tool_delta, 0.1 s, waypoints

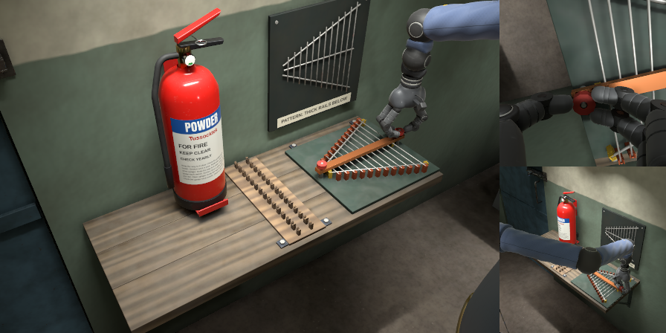R 466 870 1226, 0 100 0, -97 0 -23, 21, tips 0 -23 158, 15 20 159, -15 20 159. Base. Camera 925, -1 63 77, 100 2 0

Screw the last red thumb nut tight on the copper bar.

R499501501500500591485t500505498i500497499m500496499 B500500501
